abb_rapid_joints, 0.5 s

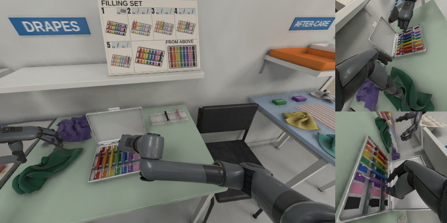R joints 38 28 -63 120 12 -62 9, 494 107 840, 50 0 -87, 31 94 18, 5, tips 16 32 123, 25 62 125, 6 44 74, -13 40 66. L joints -3 74 18 106 104 -81 -41, 478 429 910, -1 -1 -100, -58 82 0, 94, tips 17 9 123, 29 -102 125, 6 -102 125, -18 -102 121. Torso joints 554. Base. Head -8 38. Camera 136 -11 1322, 78 -11 -62, -14 -99 0
T_ROB_R: MoveAbsJ [38.0,28.2,-62.6,119.6,12.1,-62.1,9.4], vmax, fine, tool0;
T_ROB_R: g_MoveTo 4.6;
T_ROB_R: Set_thumb [16.2,31.6,123.2];
T_ROB_R: Set_index [24.8,61.6,124.7];
T_ROB_R: Set_middle [5.6,43.7,74.2];
T_ROB_R: Set_ring [-13.1,40.4,65.8];
T_ROB_L: MoveAbsJ [-3.0,74.2,18.3,106.5,104.1,-81.3,-41.4], vmax, fine, tool0;
T_ROB_L: g_MoveTo 94.2;
T_ROB_L: Set_thumb [16.5,8.6,123.2];
T_ROB_L: Set_index [28.6,-101.7,124.9];
T_ROB_L: Set_middle [5.6,-102.4,124.7];
T_ROB_L: Set_ring [-17.5,-101.9,120.6];
Set_torso [554.1];
Set_base [0.0,0.0,0.0];
Set_head [-8.0,38.1];

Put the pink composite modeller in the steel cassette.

T_ROB_R: MoveAbsJ [32.6,45.7,-53.1,129.1,24.3,-55.4,2.4], vmax, fine, tool0;
T_ROB_R: g_MoveTo 5.1;
T_ROB_R: Set_thumb [16.4,32.0,123.2];
T_ROB_R: Set_index [24.7,61.2,124.8];
T_ROB_R: Set_middle [5.6,43.7,75.0];
T_ROB_R: Set_ring [-13.2,40.4,66.1];
T_ROB_L: g_MoveTo 94.1;
T_ROB_L: Set_thumb [16.6,8.8,123.6];
T_ROB_L: Set_index [28.8,-101.7,124.9];
T_ROB_L: Set_middle [5.6,-102.7,124.7];
T_ROB_L: Set_ring [-17.7,-102.1,120.6];
Set_head [-8.0,38.0];
